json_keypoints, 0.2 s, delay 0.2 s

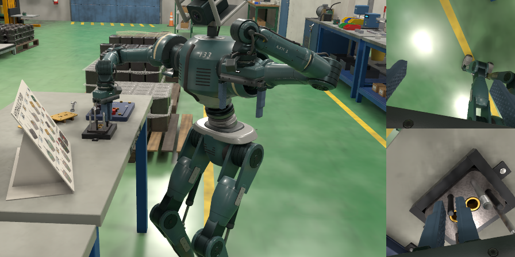R 318 -305 72, 0 1 -100, 96 27 0, 15. L 351 438 294, 0 1 -100, 12 -99 -1, 110. Base. Camera 1214 1166 623, -65 -69 -33, -73 68 3
{"right": {"points": [318.1, -306.9, 191.9, 301.3, -310.2, 71.8, 334.9, -300.6, 71.9]}, "left": {"points": [351.1, 436.1, 413.8, 358.4, 373.2, 292.9, 342.8, 502.2, 294.7]}, "base": [0.0, 0.0, 0.000]}

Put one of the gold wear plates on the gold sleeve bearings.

{"right": {"points": [318.1, -306.9, 196.4, 300.2, -310.5, 76.3, 336.0, -300.3, 76.5]}, "left": {"points": [351.1, 436.1, 413.9, 358.4, 373.2, 293.0, 342.8, 502.2, 294.8]}, "base": [0.0, 0.1, 0.000]}
